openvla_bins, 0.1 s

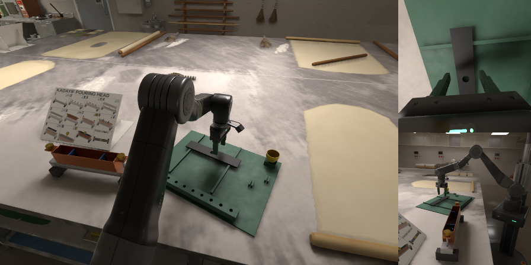R 93 68 897, 1 80 61, -52 52 -68, 66. Base. Camera 677, 0 -79 -61

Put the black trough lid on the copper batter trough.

122 132 136 128 128 128 152 128 128 128
